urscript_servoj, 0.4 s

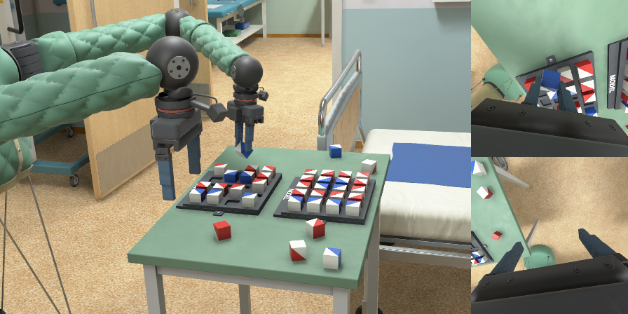R joints 100 52 -88 89 -84 100 -142, 847 -373 270, 0 0 -100, 0 -100 0, 110. L joints 99 56 -104 106 99 -80 105, 746 294 94, -6 -10 -99, 83 -56 0, 31. Torso joints 538. Camera 1277 -1334 695, -30 89 -35, 95 30 -5
servoj([1.7538, 0.9078, -1.5384, 1.5602, -1.4648, 1.7423, -2.4775]) # right
rq_move(0) # right
servoj([1.7311, 0.9736, -1.8149, 1.8575, 1.7336, -1.3999, 1.8318]) # left
rq_move(183) # left
set_torso([0.538])

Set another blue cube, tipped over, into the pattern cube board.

servoj([1.7531, 0.9080, -1.5387, 1.5607, -1.4652, 1.7414, -2.4773]) # right
servoj([1.6832, 0.9770, -1.7764, 1.8343, 1.9074, -1.2956, 1.9586]) # left
rq_move(206) # left
